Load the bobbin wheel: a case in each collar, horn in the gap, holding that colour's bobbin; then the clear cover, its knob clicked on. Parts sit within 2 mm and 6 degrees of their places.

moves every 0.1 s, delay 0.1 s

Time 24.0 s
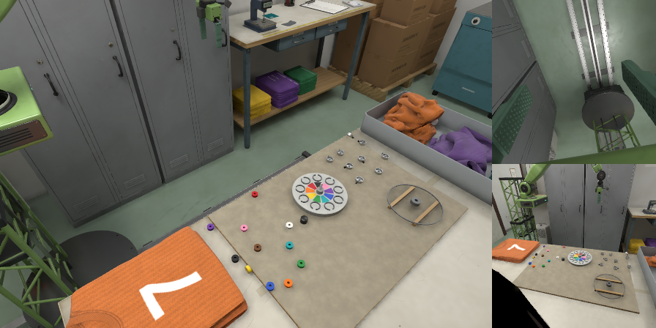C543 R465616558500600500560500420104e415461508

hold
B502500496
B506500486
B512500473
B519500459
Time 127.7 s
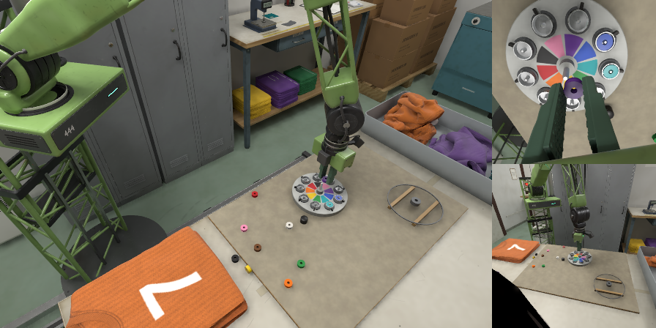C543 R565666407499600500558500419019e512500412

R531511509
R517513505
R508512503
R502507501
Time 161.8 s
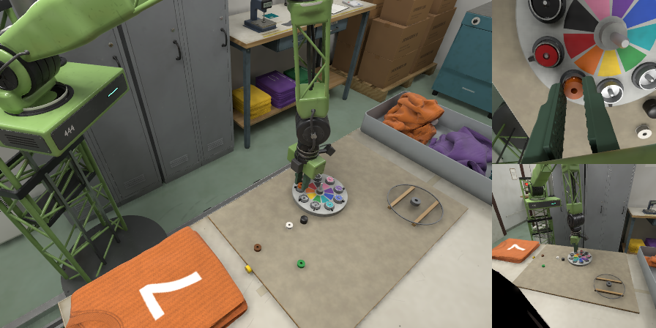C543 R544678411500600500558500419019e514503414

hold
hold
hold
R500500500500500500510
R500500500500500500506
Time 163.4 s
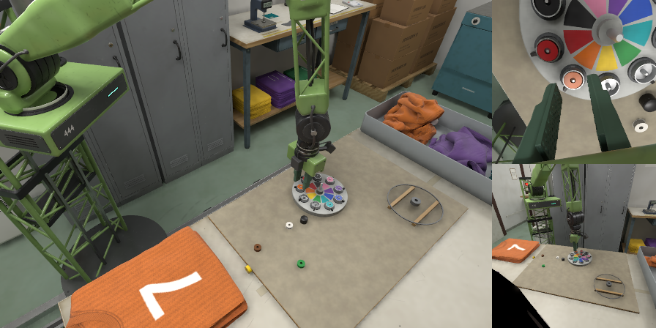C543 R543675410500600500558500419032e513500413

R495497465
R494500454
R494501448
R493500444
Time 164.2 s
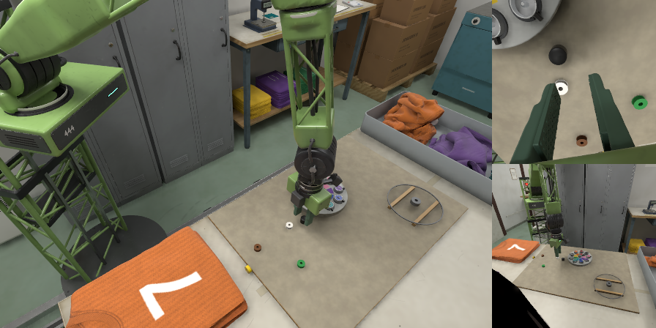C543 R539673372500600500558500419032e506499382

R494502450
R495508460
R497514471
R498516484
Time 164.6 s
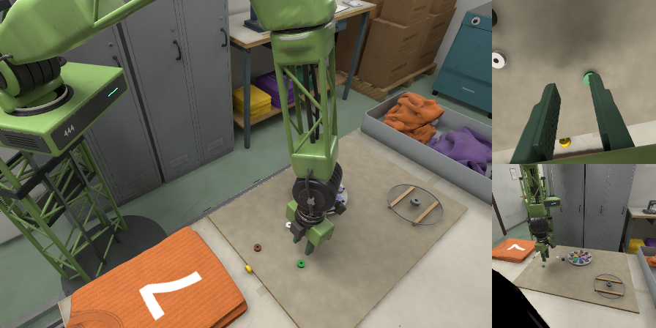C543 R536674351500600500558500419032e501502366

R499512492
R500506497
R500502500
hold
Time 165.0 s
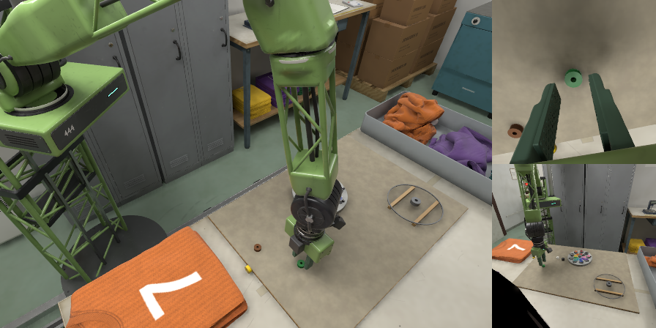C543 R536680347500600500558500419032e502507362

hold
R500505500
R500510500
R500513500
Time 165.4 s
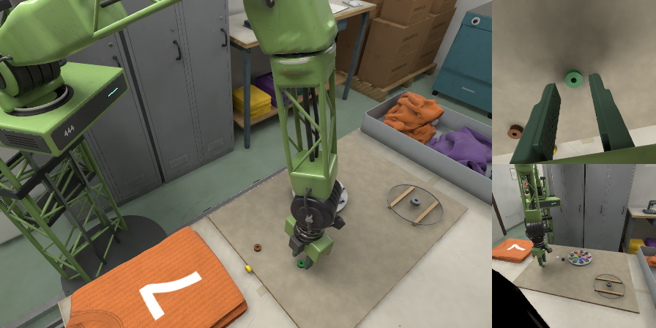C543 R535680347500600500558500419032e502507362

R500511501
R500507501
R500504500
hold
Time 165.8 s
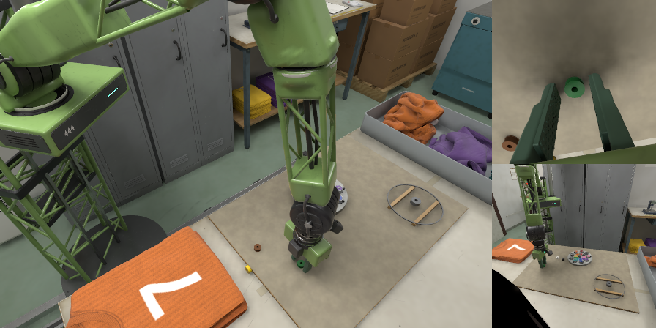C543 R536685347500600500558500419032e504511362

hold
R500500500500500500482
hold
hold
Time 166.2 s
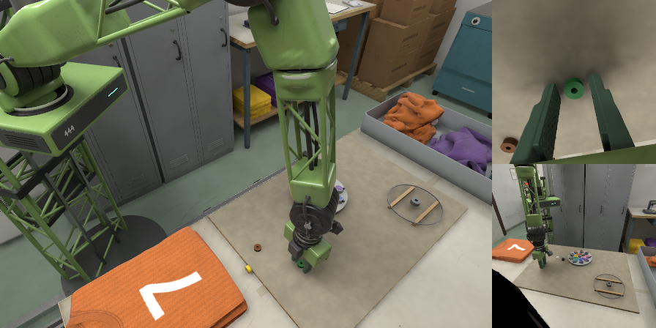C543 R536685347500600500558500419028e504512362

hold
hold
hold
R500492500
R501482501
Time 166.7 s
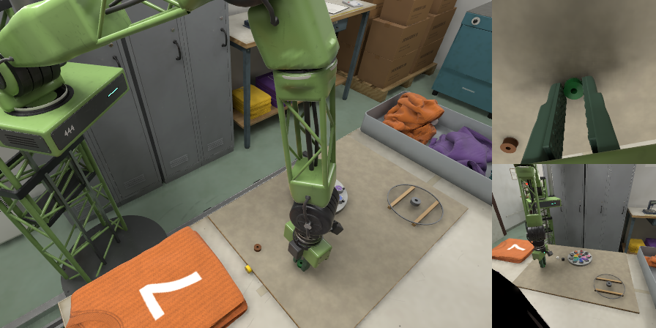C543 R535685347500600500558500419020e504512362

R502469507
R505462515
R511468528
R515480540
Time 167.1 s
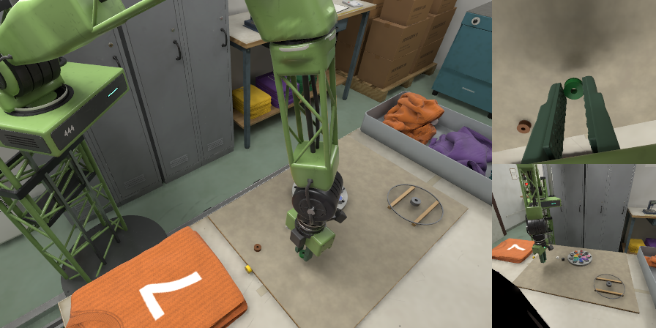C543 R537672351500600500558499419020e501499369

R519492552
R521497558
R522499560
R521501557
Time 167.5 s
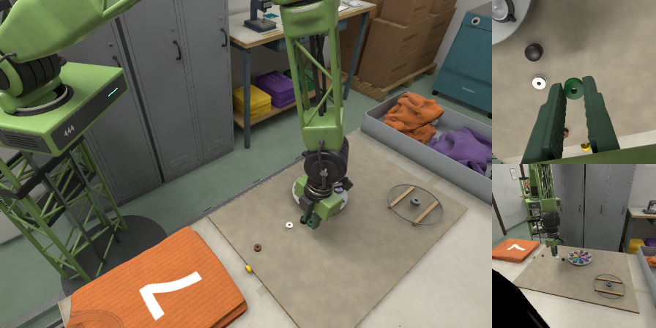C543 R544668370500600500558500419020e505497383

R517501547
R513503534
R508506520
R503509509
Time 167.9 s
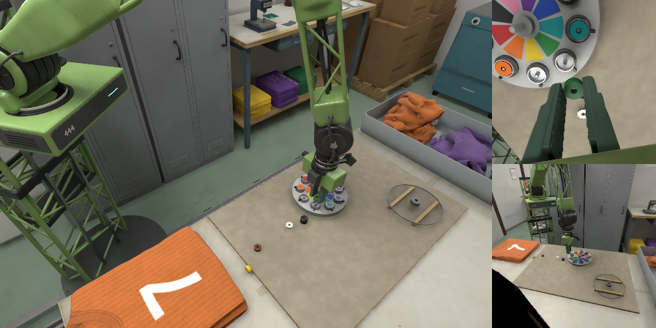C543 R552669391500600500558500419020e509498399

R501507503
hold
hold
hold
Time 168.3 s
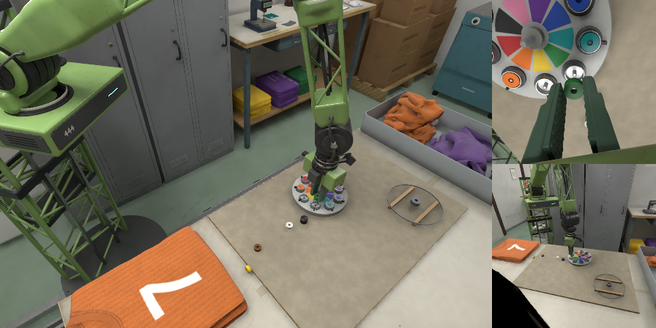C543 R552671393500600500558500419020e511500401

R500506499
R500513499
R501516500
R500513500
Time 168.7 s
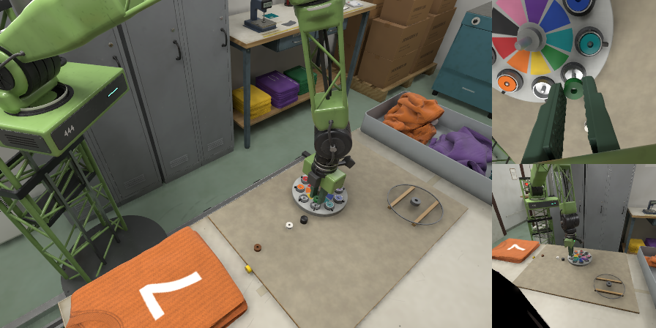C543 R553676393500600500558500419020e513504400

R500509500
R500506500
R500504500
R500504500
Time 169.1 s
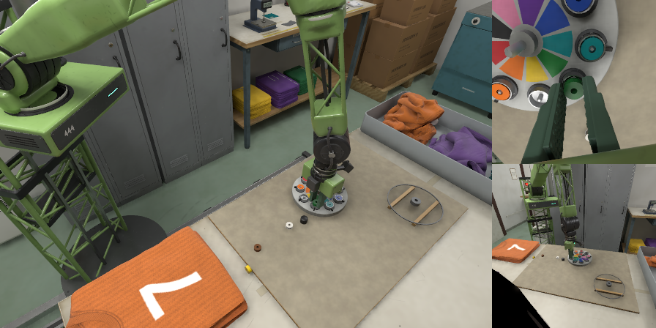C543 R553679393500600500558500419020e514506400

hold
hold
hold
R500500500500500500510
R500500500500500500506
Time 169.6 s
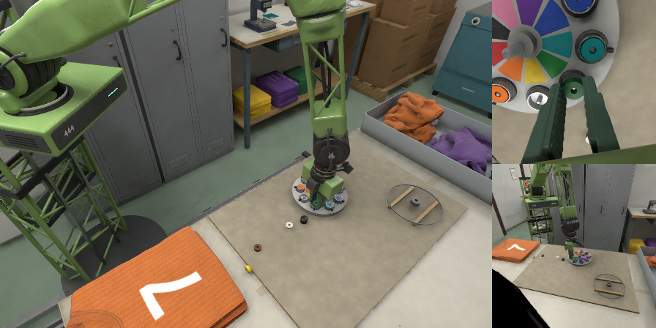C543 R553679393500600500558500419020e514507400

R500499500
hold
hold
hold
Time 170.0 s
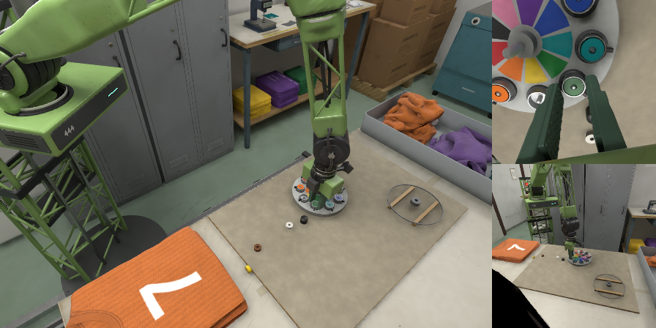C543 R553679393500600500558500419026e514507400

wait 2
R500493500
R499486499500500500504
R495485496
R490489490
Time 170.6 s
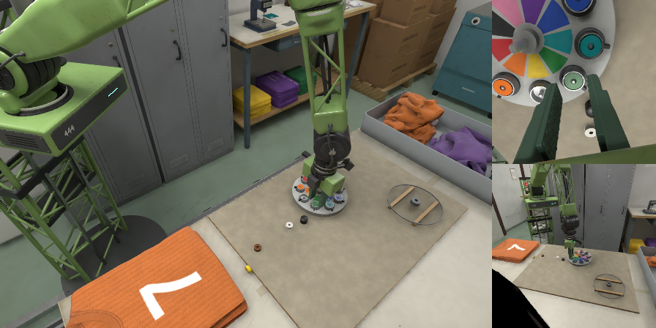C543 R552675392500600500558500419030e513504400

R480495481
R470498472
R461500464
R457500460500499500500
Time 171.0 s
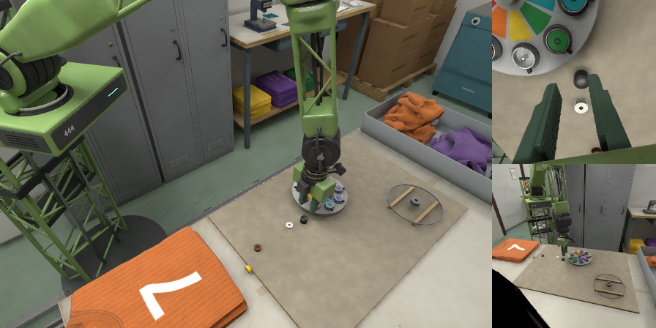C543 R542673383500600500558500419030e509500393

R455500458
R454500457
R454500457
R455500458
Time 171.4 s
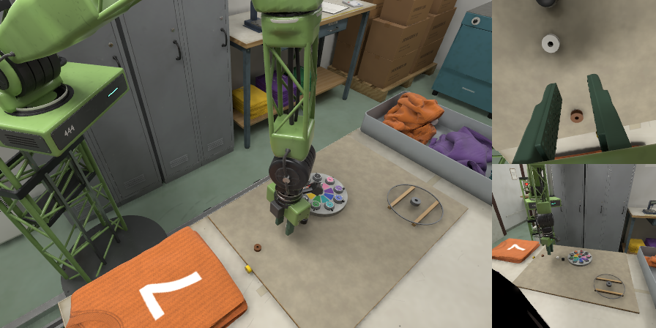C543 R523673365501600500559500419030e502497376

R456500460500499501500
R458501462
R466505468
R475510476
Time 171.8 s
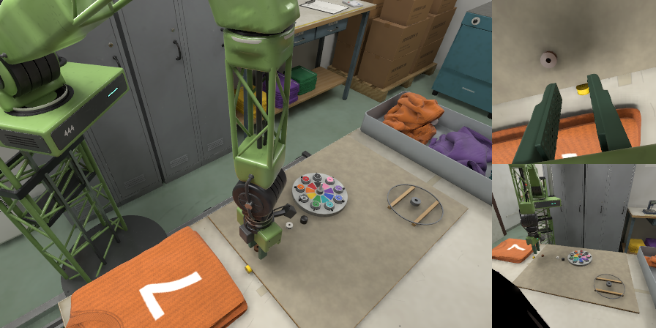C543 R505674348500600500560500420030e493496357

R486513487
R494512494
R499508498
hold
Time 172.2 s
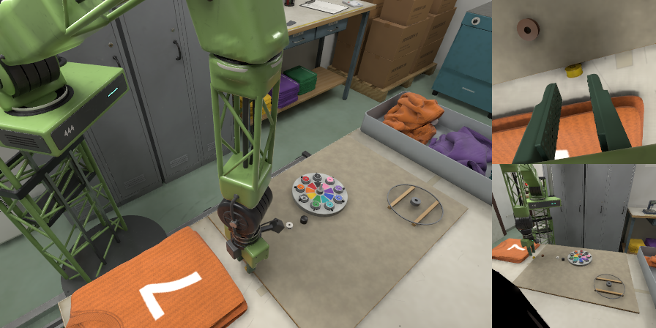C543 R499679343500600500560500420030e491500349

hold
hold
R501506500
R501511500500501500500
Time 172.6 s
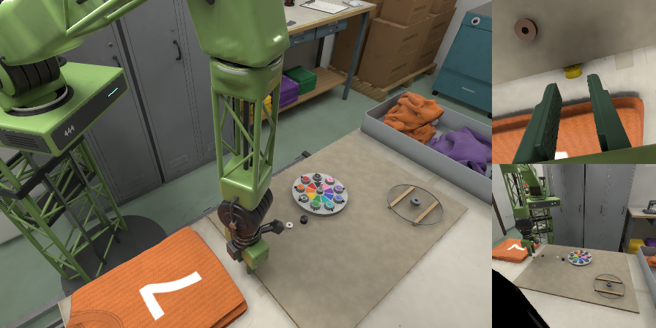C543 R499679343500600500560500420030e491500348

R501515500
R500515501
R500512501
R500509500
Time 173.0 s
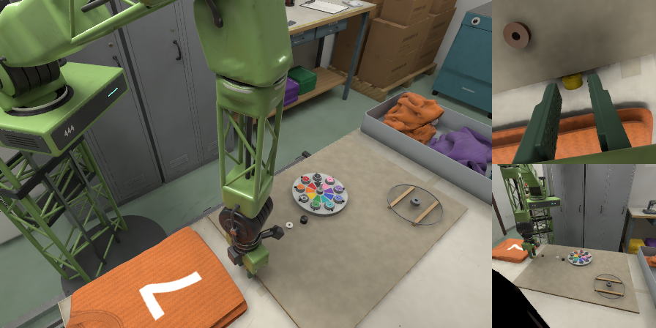C543 R500685343500600500559500419030e493506347

R500506500
hold
R500501500
R500500500500500500485
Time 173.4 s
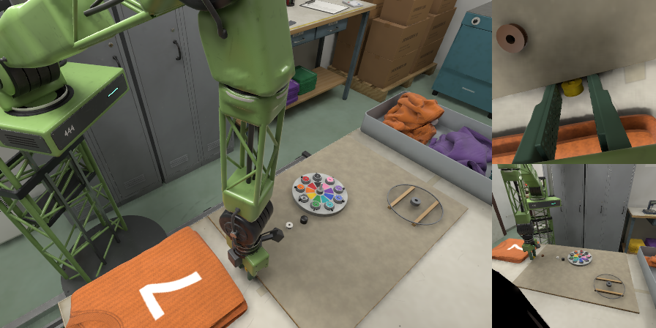C543 R500687343500600500559500419030e494509347

hold
R500500500
hold
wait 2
R500493500
